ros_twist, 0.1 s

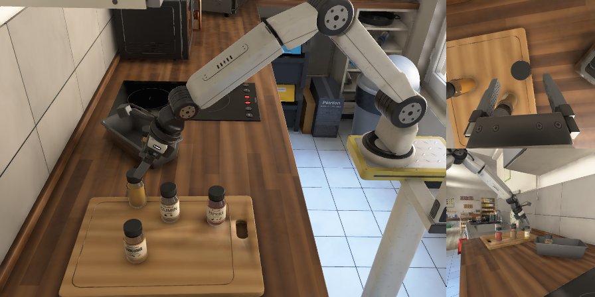R 720 99 1048, 54 0 -84, 0 -100 0, 68. Camera 546 858 1627, -2 -82 -58, -100 0 2

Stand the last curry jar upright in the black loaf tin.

twist: {linear: {x: 0.065, y: 0.005, z: -0.103}, angular: {x: 0.00, y: 0.00, z: 0.00}}
gripper: {position: 0.068}
